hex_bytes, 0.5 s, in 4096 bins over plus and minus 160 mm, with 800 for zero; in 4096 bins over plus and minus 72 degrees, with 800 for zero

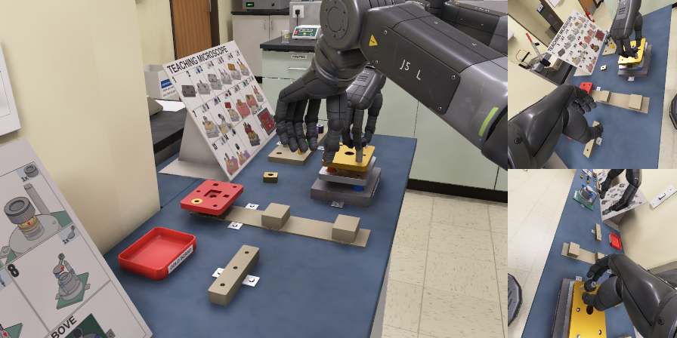R 208 307 849, 0 100 1, -70 1 -72, 31, tips 15 24 125, 24 70 126, 7 69 125, -10 40 66, -21 39 59. L 90 236 620, 0 100 0, 39 0 -92, 36, tips 15 -21 124, 21 -72 125, 4 -72 125, -13 -73 121, -27 -75 109. Base. Camera 439, -1 40 92, 100 2 0

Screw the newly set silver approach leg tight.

7F97F87FF8057F9272AE58008008008008008008008008008008008008008008007FA7FB8038008008009FF800800800800800800800800800800800800800800800800800800
